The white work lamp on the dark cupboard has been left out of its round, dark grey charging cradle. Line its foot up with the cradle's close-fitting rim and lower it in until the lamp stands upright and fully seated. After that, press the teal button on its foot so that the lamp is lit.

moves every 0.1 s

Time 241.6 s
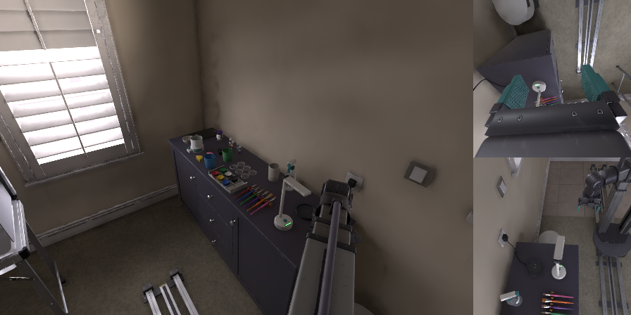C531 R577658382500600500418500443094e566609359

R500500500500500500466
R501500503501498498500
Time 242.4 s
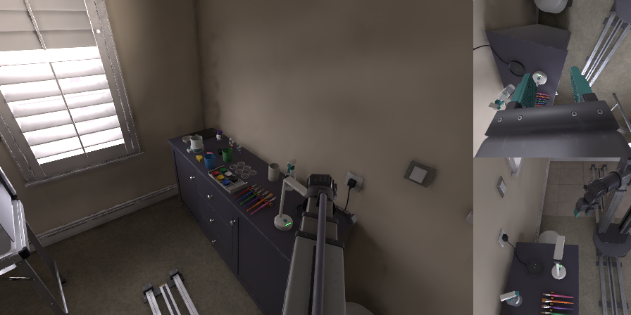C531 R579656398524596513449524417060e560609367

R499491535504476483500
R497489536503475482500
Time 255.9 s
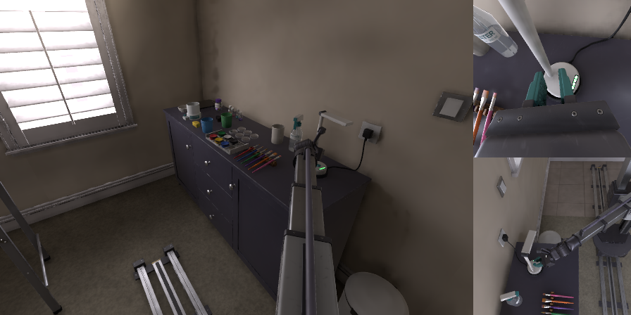C531 R595635481549554569582500443020e565609423

R505514491492500506500
R507513495492500506500
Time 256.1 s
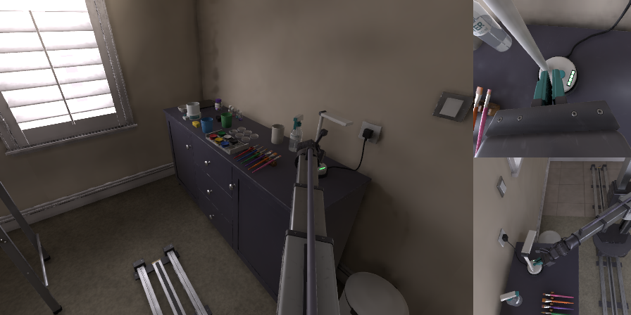C531 R596638479546559566582500443002e566609423

R510512499493500505500
R513511503493500505500
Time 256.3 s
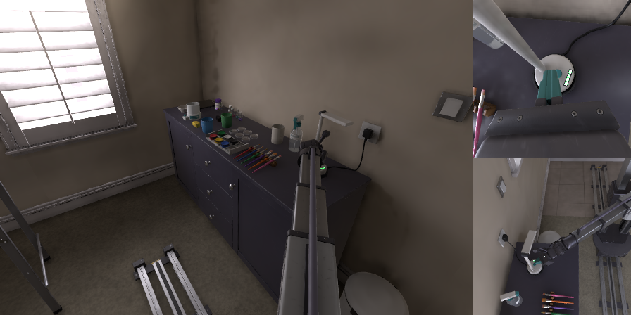C531 R598641479544564563582500443000e569609424

R514510507494500504500
R513507510496500503500
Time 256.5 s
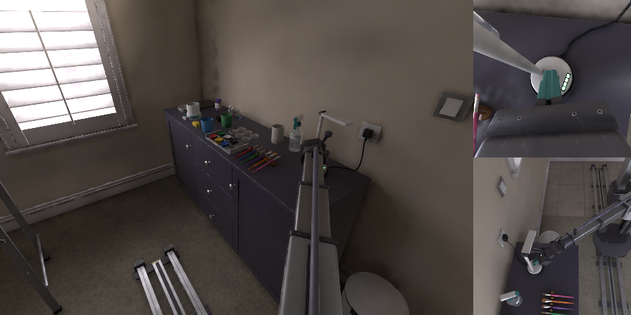C531 R601642481542568560582500443000e573609427

R509504509498500502500
R506502506
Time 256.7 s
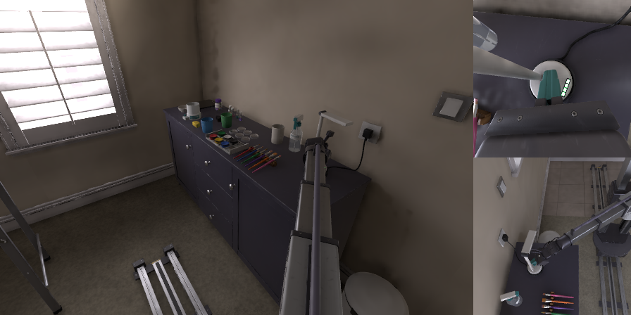C531 R603643483541569559582500443000e575609430

R503500503
R501500501
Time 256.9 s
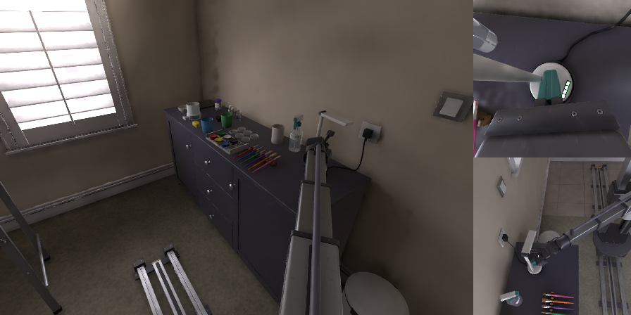C531 R603643483541569559582500443000e576609430

hold
hold
R500505501497500502500
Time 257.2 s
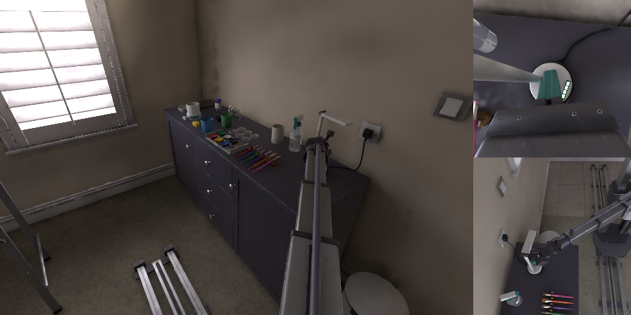C531 R603643483541570559582500443000e576609430

R500509502494500504500
R501510503493500504500
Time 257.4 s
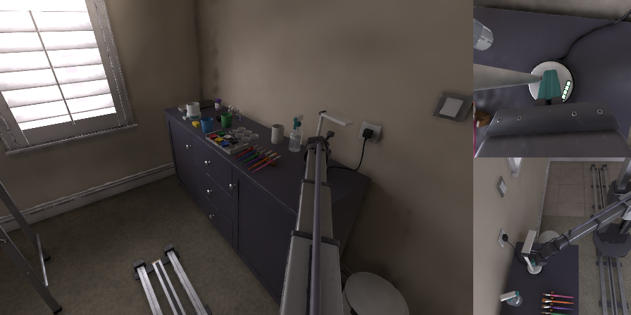C531 R603645484539573556582500443000e577609432

R500509502494500504500
R500507501495500504500
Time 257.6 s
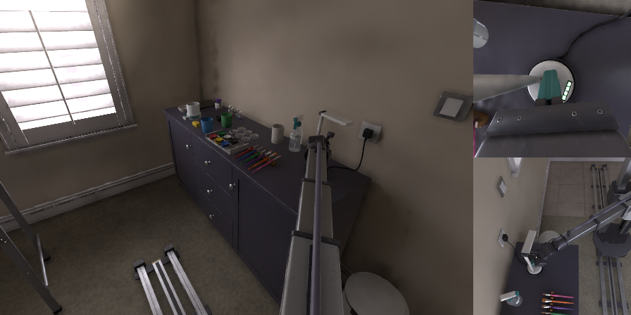C531 R604647484537577552582500443000e578609434

hold
R500497500502500499500
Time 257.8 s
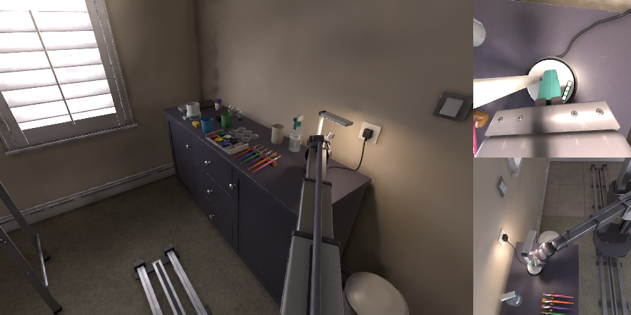C531 R604647484536578551582500443000e579609435

R500493499506500496500
R499490499507500494500
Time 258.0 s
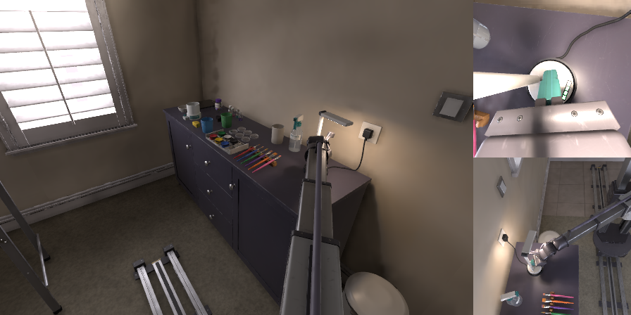C531 R604646484537575554582500443000e578609434

R499489499507500494500
R500492499505500496500
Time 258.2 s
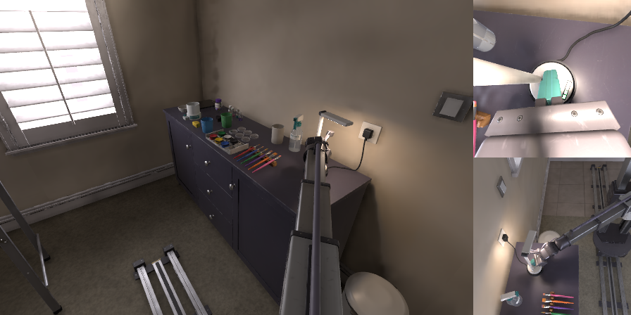C531 R603643484541570558582500443000e576609432

hold
hold
hold
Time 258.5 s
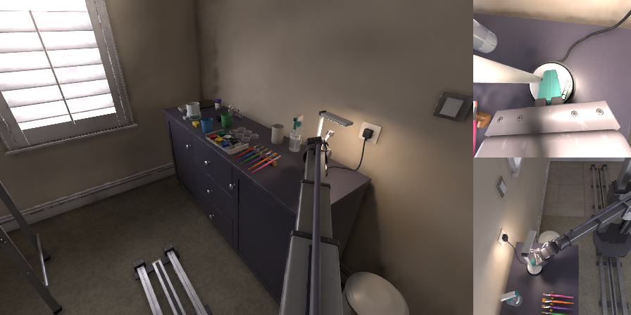C531 R603643484542569559582500443000e576609431

R494500493
R488500484500500500540
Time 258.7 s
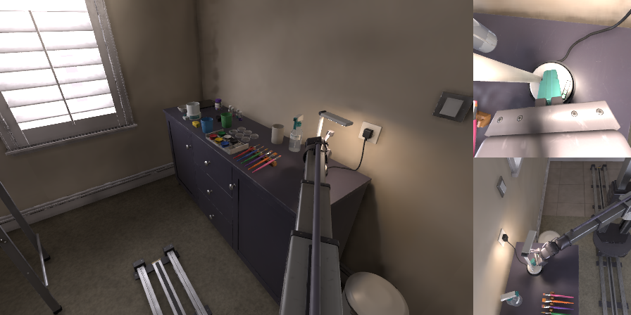C531 R603643483542569559582500443000e575609430

R482500474500500500540
R478500468500500500540
